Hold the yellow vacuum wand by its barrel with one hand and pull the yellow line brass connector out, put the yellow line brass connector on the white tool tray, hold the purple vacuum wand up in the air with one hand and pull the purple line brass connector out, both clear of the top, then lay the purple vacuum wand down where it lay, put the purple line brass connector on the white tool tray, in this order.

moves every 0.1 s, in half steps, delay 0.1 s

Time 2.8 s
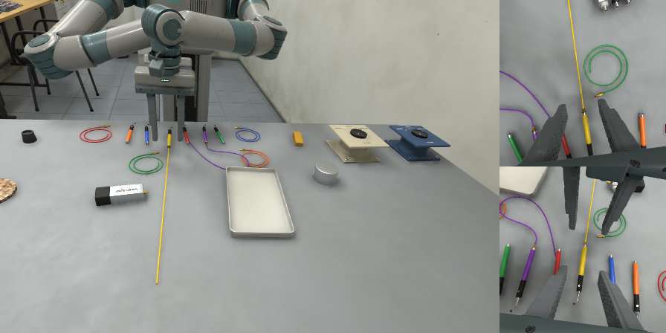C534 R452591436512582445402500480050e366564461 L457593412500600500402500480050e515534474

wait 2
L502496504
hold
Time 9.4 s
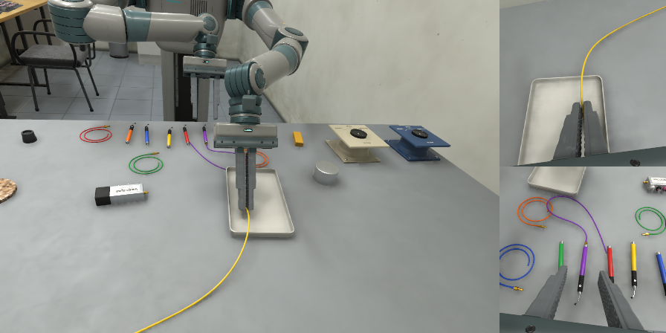C534 R477591447511582444402500480050e391535453 L510599360512581442402500480005e533539479

hold
hold
R500510490500500500469 L500498502500500500513
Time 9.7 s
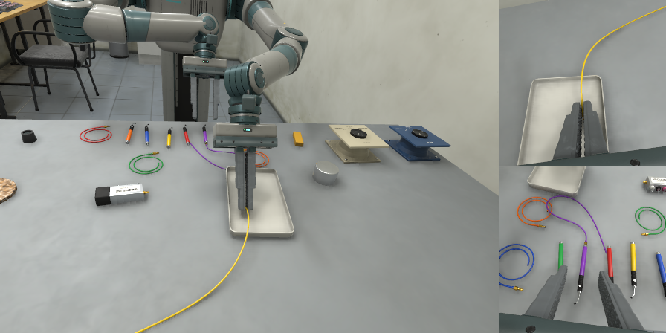C534 R477591447511582444402500480050e391535453 L510599360512581442402500480005e533539479

R503522480
R503538470
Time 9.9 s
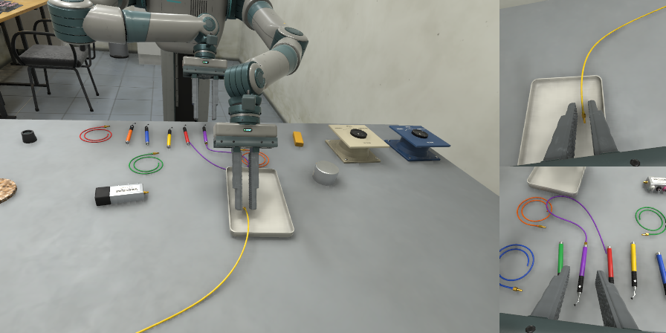C534 R477593446511582444402500480019e391536453 L510599360512581442402500480018e532539479

R505544468500498500500 L498494502
R503540470 L498478504
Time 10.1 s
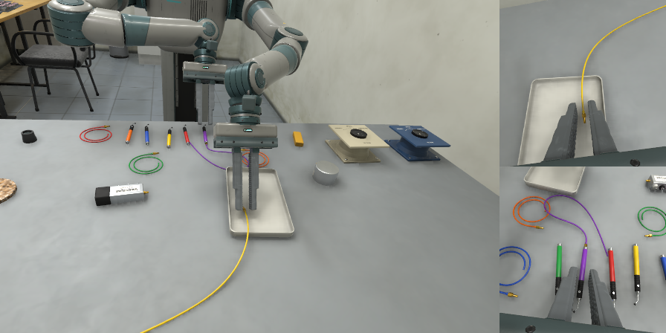C534 R478597443511583445402500480019e390538453 L510599360512581442402500480018e532539479

R503528478 L498458506502502502500
R501516488 L495436512510504510500
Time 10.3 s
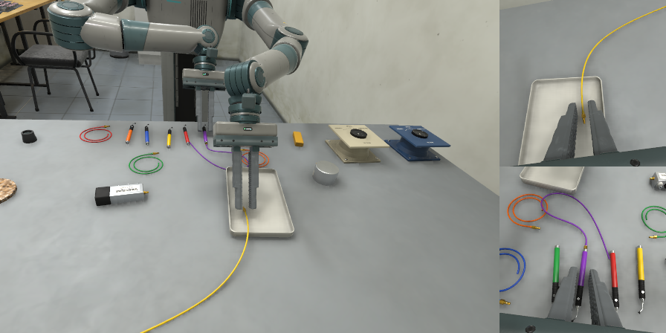C534 R478600440511583445402499479019e390540453 L510596360511581442402500480018e533537479

R500508496500500498481 L489422522517506521500
L481418533523508529500
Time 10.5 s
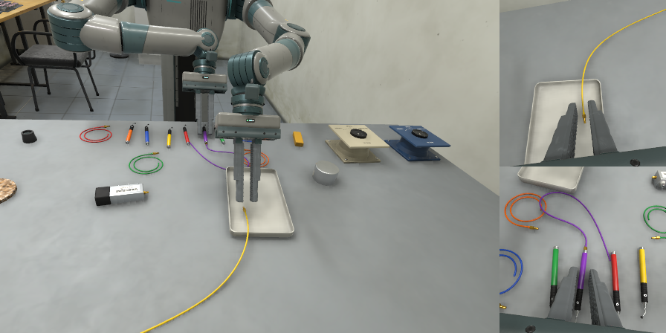C534 R478601440511582445402500479011e389541453 L509590361507584446402496481018e534534479

L474426549527510535500
L469438569528510537500
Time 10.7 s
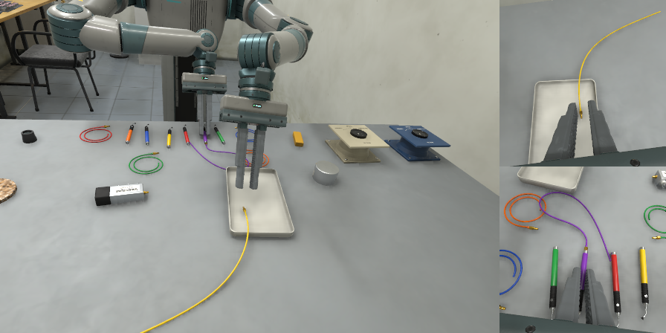C534 R478601440512582445402500479008e389541453 L507584365497588452402487483018e535530479

L466450587530510537508
L459462608530510537500
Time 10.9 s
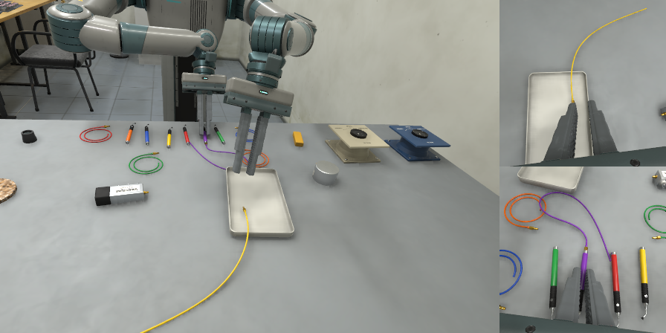C534 R478601440512582445402500479008e389541453 L505579371486590460404478484018e538528480

R500498502 L455470624531510535514
R500486502 L452480636529510533500
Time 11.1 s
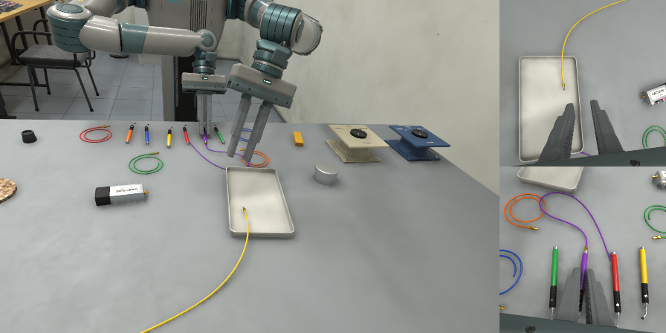C534 R478601440512582445402500479008e389541453 L501576381475591468406469485032e544529482

R500472502 L452486640525510531506
R500448502 L452492642523508527500
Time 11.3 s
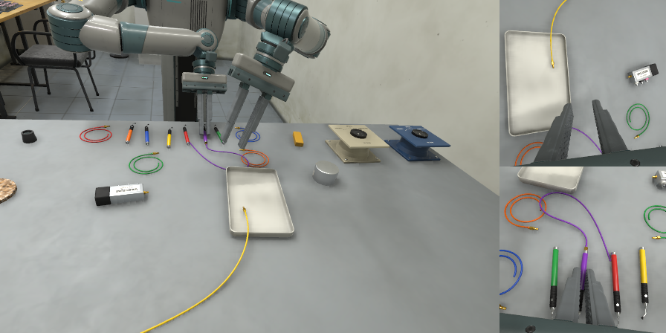C534 R478599440512583445402500479008e389540453 L497575392466591475409462485038e551532486

R500430502 L452494642521508525506
R498422502e500448494 L454496634519506521500
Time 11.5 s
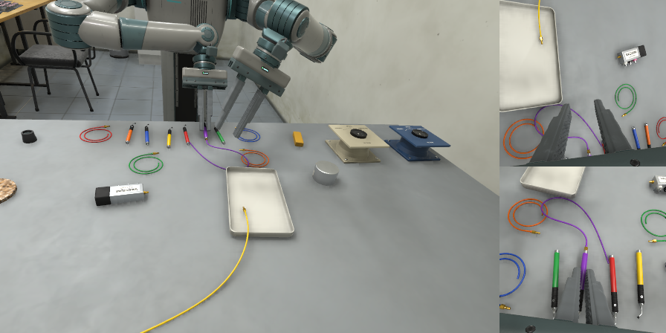C534 R478594440512582445402500479008e389537453 L493574404459589481412456484044e558535490

R498422500 L459498622517506519506
R498434500 L468498599513504515500
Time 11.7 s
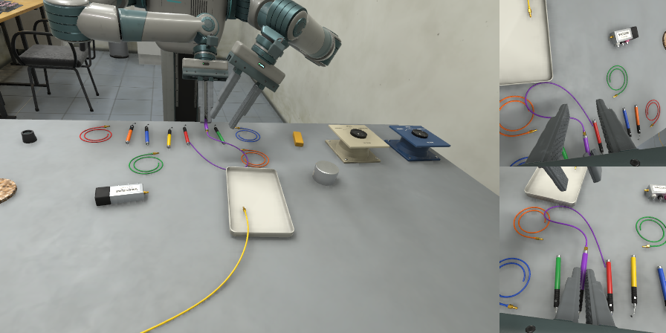C534 R478587440512582445402500479008e389532452 L489574415454588485414452483050e563538494

R498450502 L475500575510504510500
R498470502 L482500545
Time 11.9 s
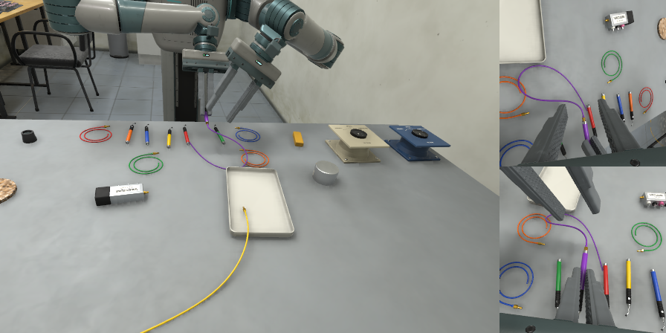C534 R478583440512583445402500479008e389529452 L487574422451586488415449483050e566540497

R498486502 L491500524
hold
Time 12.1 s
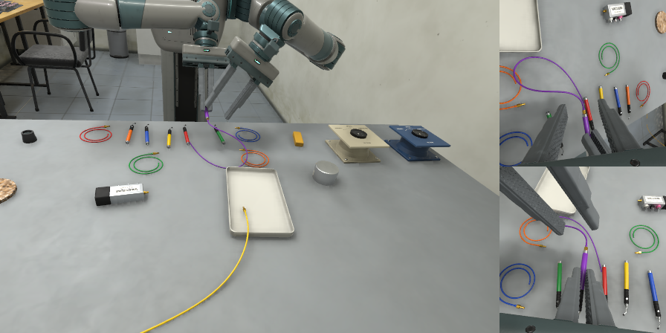C534 R478581440512583445402500479008e389528452 L486574424450586489416449483050e567541498

hold
hold
L490510506502500500469
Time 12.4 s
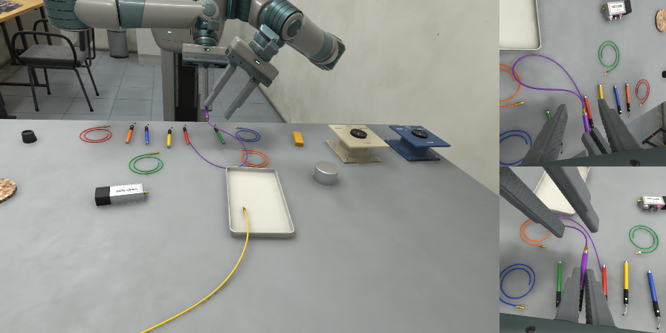C534 R478581440512583445402500479008e389528452 L486574424450586490416449483050e567541498

L482522507
L474536507
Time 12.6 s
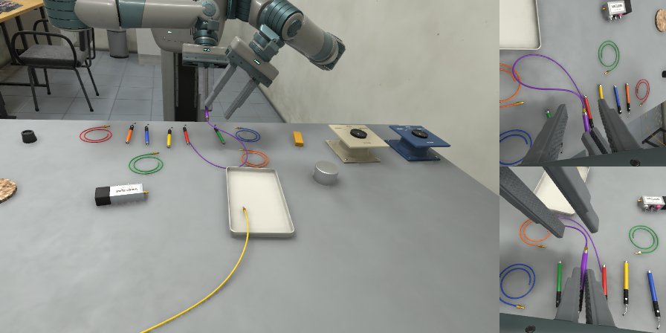C534 R478581440512582445402500479008e389528452 L486575425450586490416449483039e567541498

L470540505
L474536503
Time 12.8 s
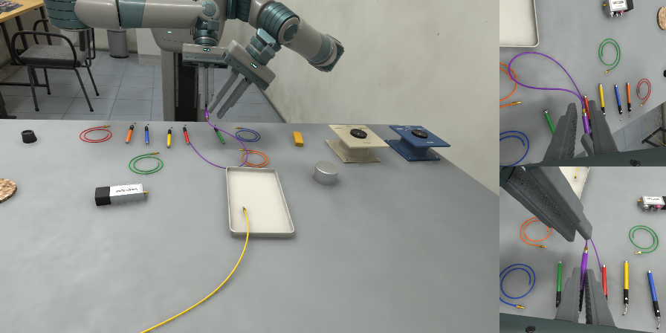C534 R478581440512582445402500479008e389528452 L484578425450586490416449482019e565544497

L480526501
L488514501
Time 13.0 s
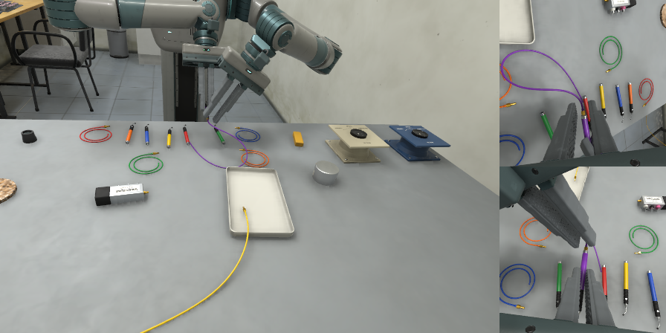C534 R478581440512582445402500479008e389528452 L481582425450586490416449482019e564545497

L492508502
hold
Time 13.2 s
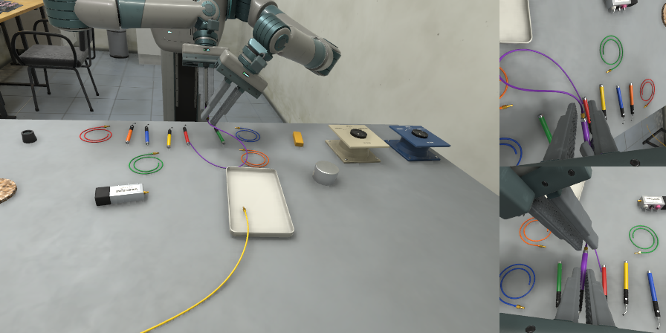C534 R478581440512582445402500479008e389528452 L481583425450586490416449482019e564546497

hold
hold
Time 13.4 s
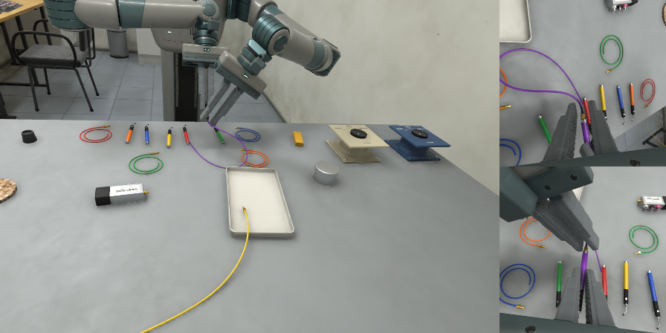C534 R478581440512582445402500479008e389528452 L480583425450586490416449482019e564546497

L498498502500500502481
hold
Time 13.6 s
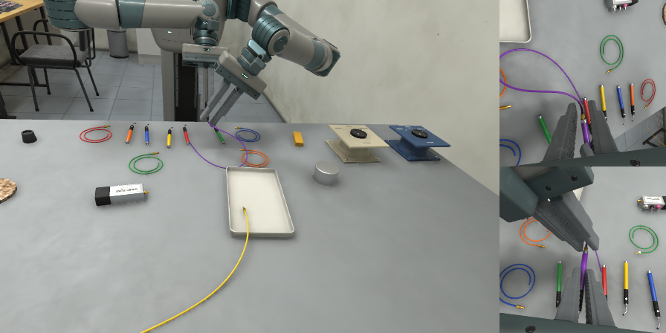C534 R478581440512582445402500480008e389528452 L480584425450586490416449482006e564546497

hold
hold
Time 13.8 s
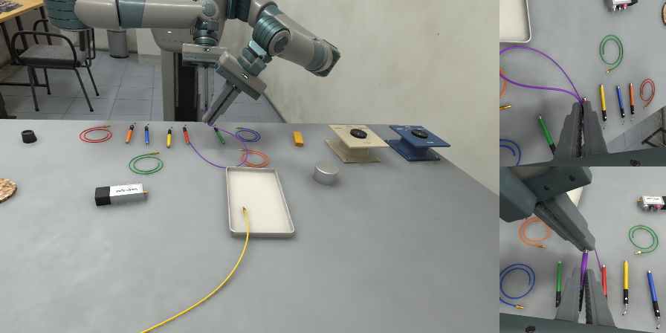C534 R478581440512583445402500480008e389528452 L480584425449585490416448482005e564546497

L500498498
L500498492
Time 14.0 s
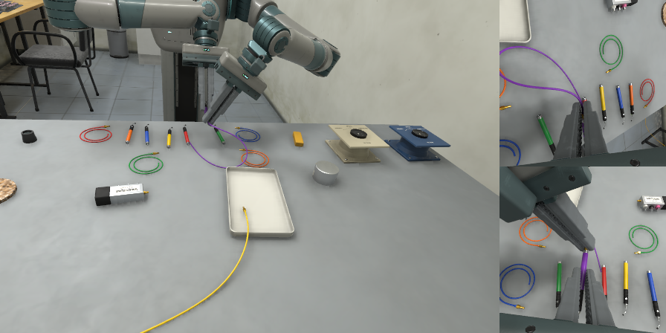C534 R478581440512582445402500480008e389528452 L480584425449585490416448482005e564546497

L503498484
L503498474
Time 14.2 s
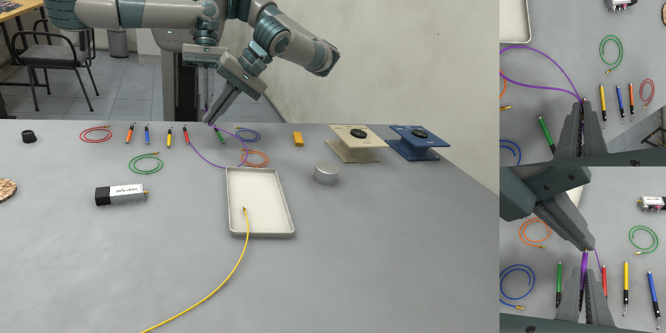C534 R478581439512582444402500480008e389528452 L480584424449585491417448482005e564546497

L505498468498498498500
L507498466
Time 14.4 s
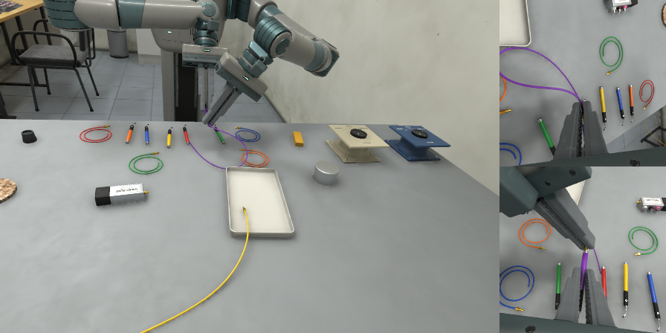C534 R478581439512582444402500480008e389528452 L481584421449585491416448482004e562546496

L505498478
L501498488
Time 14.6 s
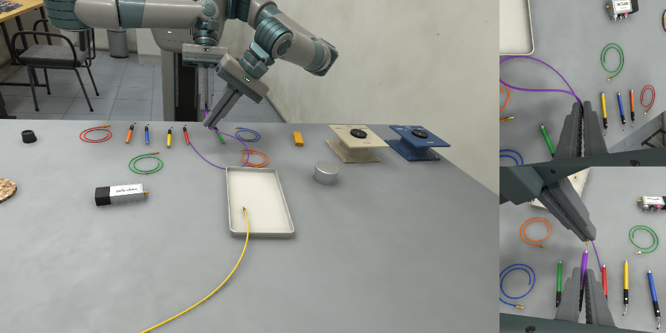C534 R478581440512582445402500479008e389528452 L482584419449586491416448482004e561545495

hold
hold
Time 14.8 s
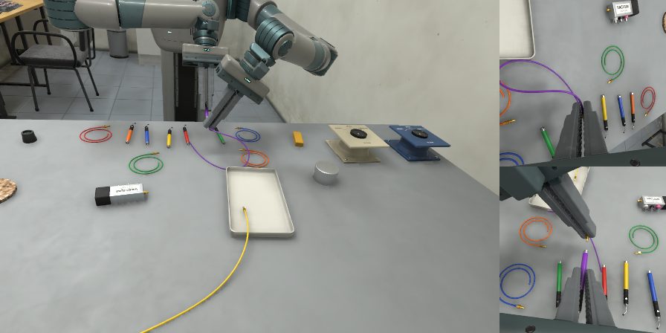C534 R478581440512583445402500479008e389528452 L482584418449586491416448482004e561545494

hold
R500520502 L504474496
R500546502 L508448490
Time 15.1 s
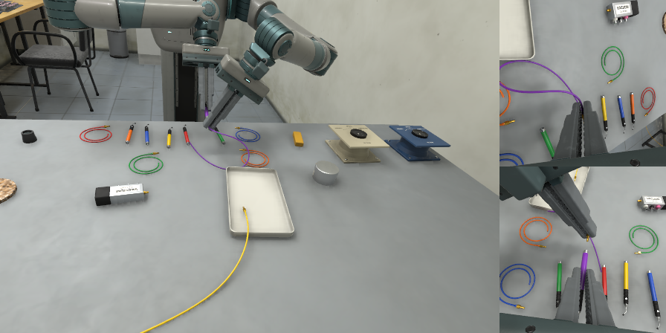C534 R478581440512582445402500479008e389529452 L482584418449586490416448482004e561545494

R498572502 L519416477496500496500
R498584502 L527400467494498492500
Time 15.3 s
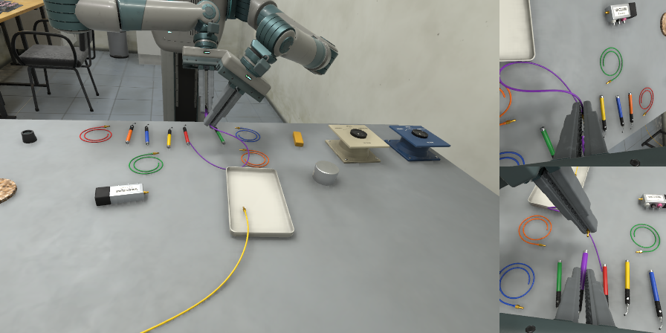C534 R478586440512583445402500480008e389532452 L483579417449586490416448482004e560541493

R498578502 L538390454491496488500
R498564502 L548392446489496484500
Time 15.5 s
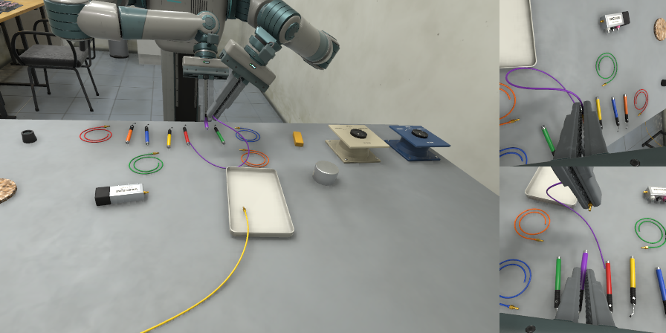C534 R478593439512583445402500480008e389537453 L486570414451587488415450483004e559535491

R498540502 L557400434485496479500
R498522502 L563410427483494477500
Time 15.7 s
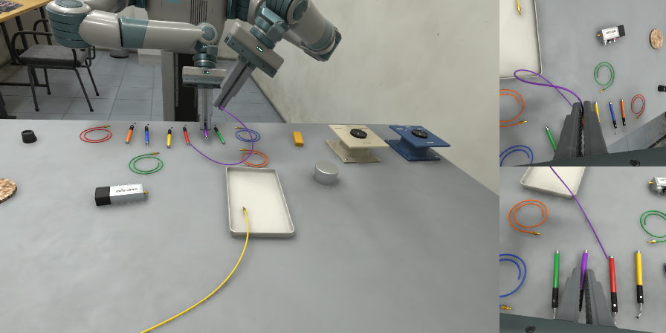C534 R478599440512582445402500480008e389540453 L490561409456588485413454483004e557527489

L569422419481494475500
R498502502500500500510 L576436411479492471500
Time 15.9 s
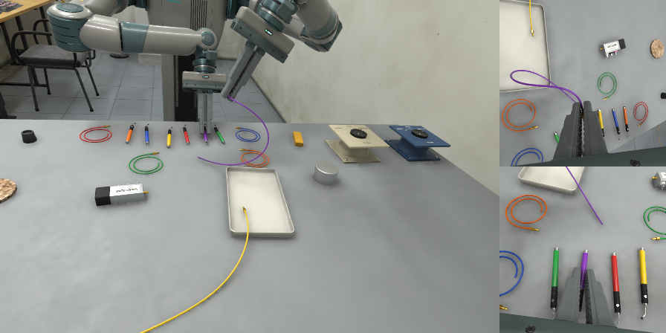C534 R478601440512582445402500480008e389541453 L496554402462590480410458484004e554520487

L582454405477492469500
L586472402475492467500
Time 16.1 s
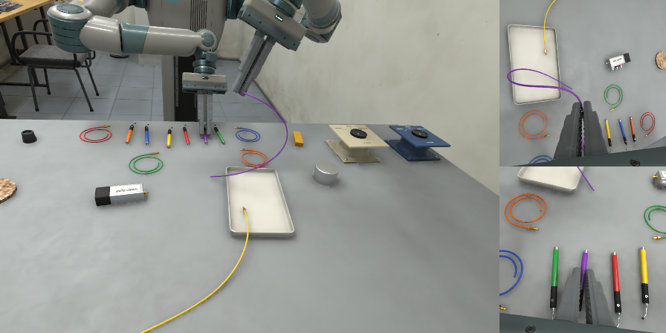C534 R478601440512582445402500480019e389541453 L501550397467591476408463485004e553517487

L584500407474490463500
R500496502 L576528415472490461500
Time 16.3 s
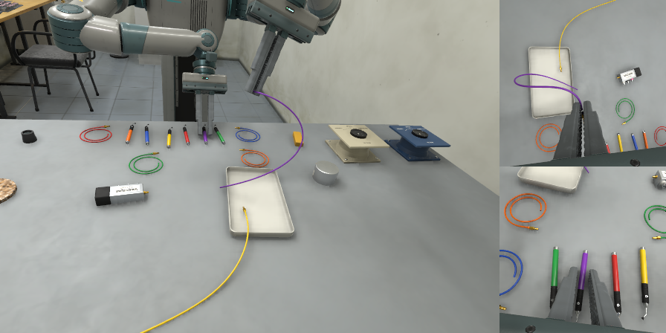C534 R478601440512582445402500480018e389541453 L510546386478592468405472485004e547511484

R498482502 L561560433472490461500
R498460502500500500509e500474496 L546584450472492463500
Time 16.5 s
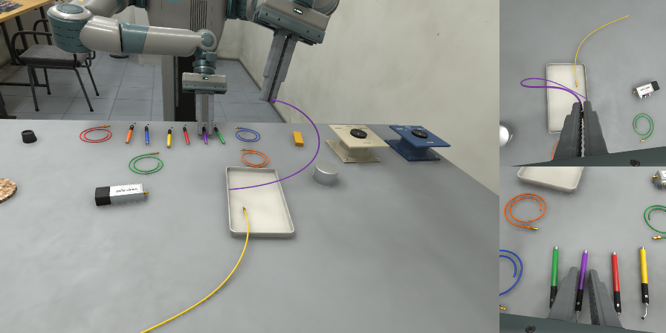C534 R478601440512583445402500480018e389541453 L516549379490591461403482483004e546512484

R490430500e494454494 L529606471475492467500
R480408497500500500522e480438491 L512620491479494473500
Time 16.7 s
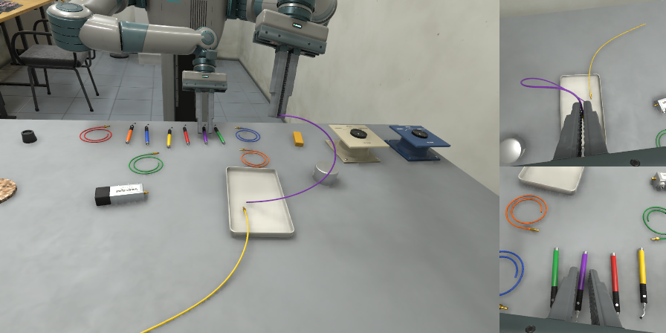C534 R478597440512582445402500479027e389537453 L520557375501589453402492482004e548517484

R462404494 L498624506487496483500
R446416494500500500521 L485626517
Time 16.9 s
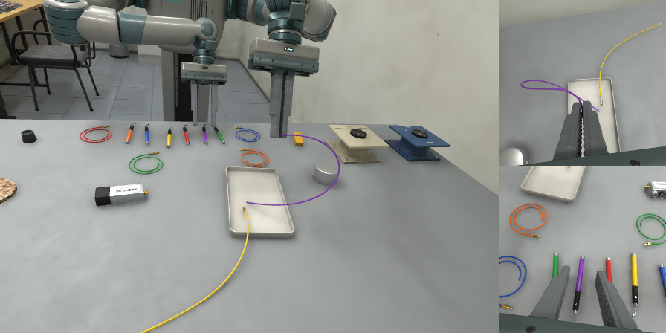C534 R476589439512582445402500479048e386532452 L521567374509585449402498480004e551524485

R440442491 L479624525
R446466492 L475620529
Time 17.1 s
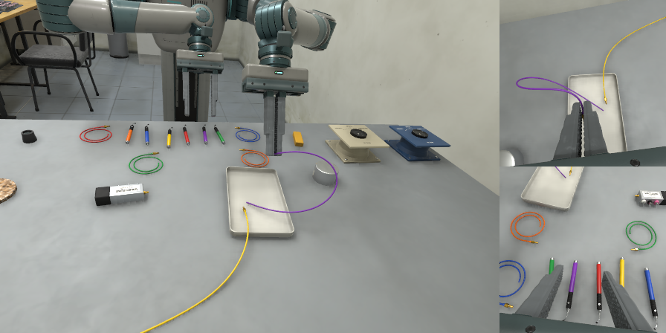C534 R472582438512582445402500479070e381528452 L520578375511584447402500480004e552530486

R464486496 L475606529
L477586527
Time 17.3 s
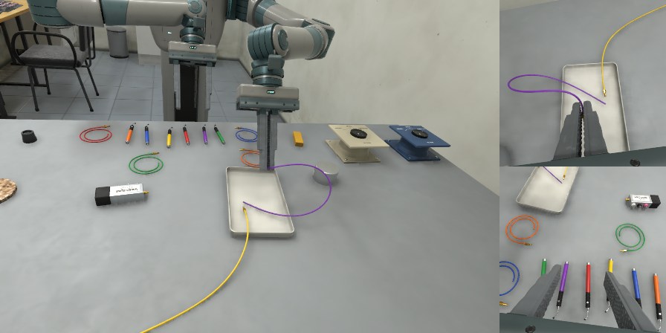C534 R467580438512582445402500479070e377527452 L518589377511584447402500480004e553535487

L483558523
L487536517
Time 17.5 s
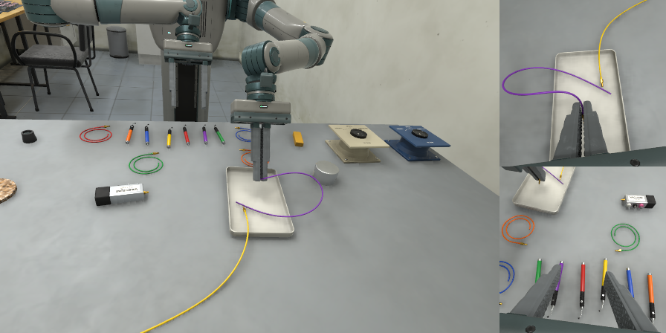C534 R466580437512583445402500479070e377527452 L516596379511584447402500480004e553539488

L493518512
hold
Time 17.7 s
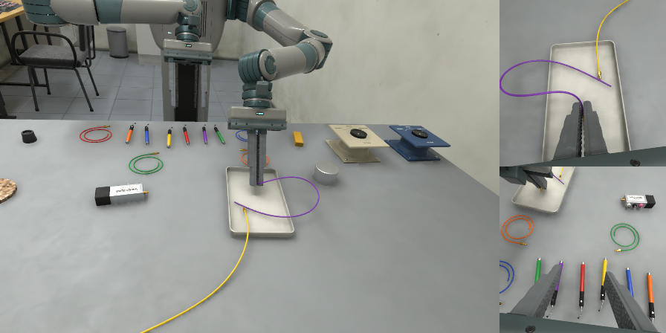C534 R466580437512583445402500479070e377527452 L515599381511584447402500480004e554540489

hold
hold
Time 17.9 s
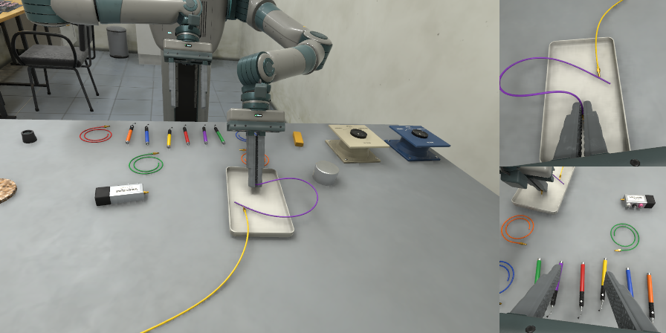C534 R466580437512583445402500480070e377527452 L515599381511584447402500480004e554540489

hold
L498498502500500500513
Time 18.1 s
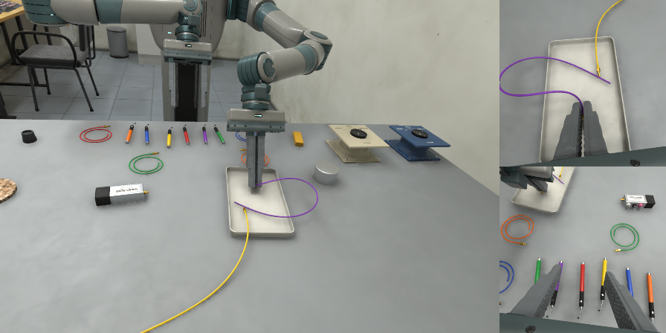C534 R466580437512583445402500480070e377527452 L515600381511584447402500480004e554540489

hold
hold
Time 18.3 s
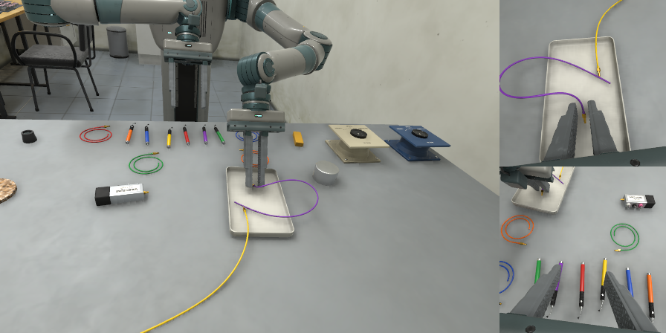C534 R466580437512583445402500480070e377527452 L515600381511584447402500480017e554540489

hold
L500490502
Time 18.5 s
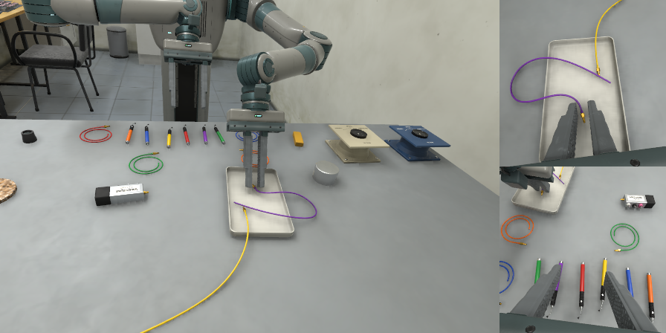C534 R466580437512583445402500480070e377527452 L515600381511584447402500480017e554540489

L500476502
L500454504
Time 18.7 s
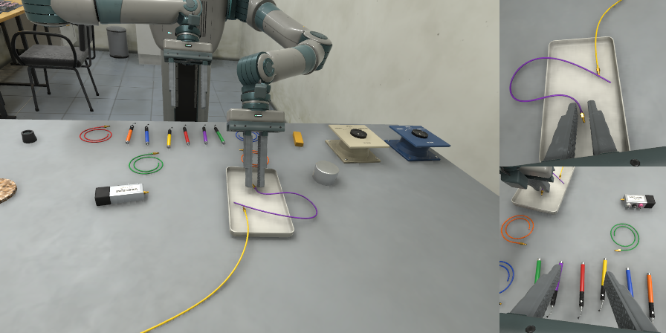C534 R466580437512583445402500480070e377527452 L515599381510584447402500480017e554540489

L498432508
L497414514500500500518
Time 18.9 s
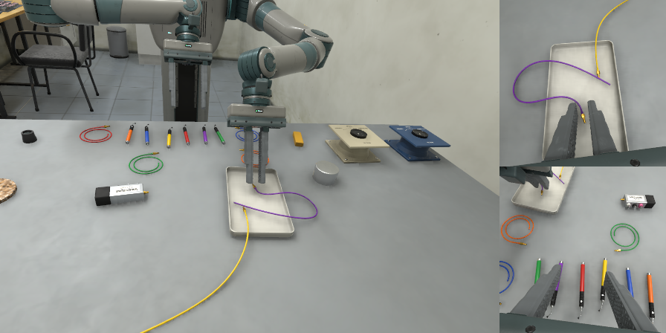C534 R466580437512583445402500480070e377527452 L515594381511584447402500480017e554537489

L497404524
L496408536500500500520
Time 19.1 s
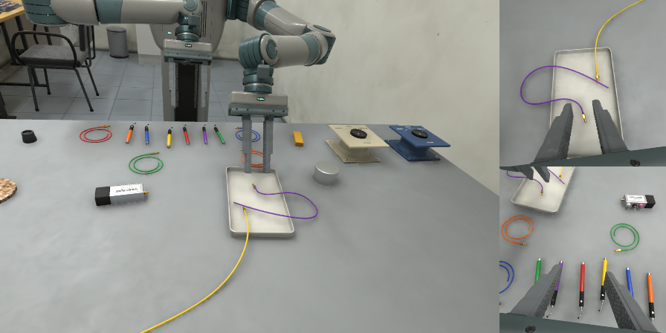C534 R466580437512583445402500480070e377527452 L515586383510584447402500480035e556533489

L496422550
L496444554500500498518
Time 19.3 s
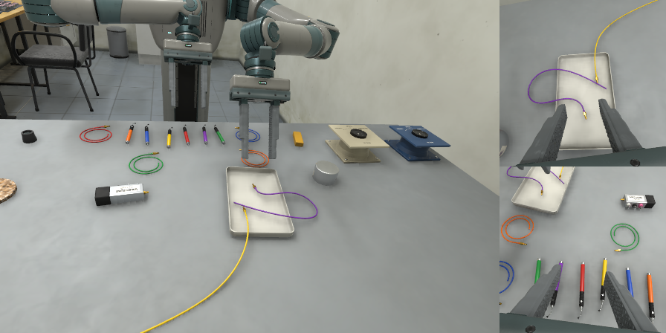C534 R466580437512583445402500480070e377527452 L515579386510584447402500480052e558530490

L496466552
L496482538
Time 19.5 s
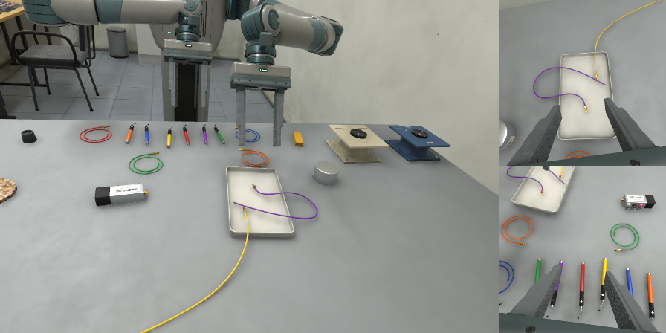C534 R466580437512583445402500480070e377527452 L514575391511584447402500480070e561528492

R498498500 L497492522
L498498510
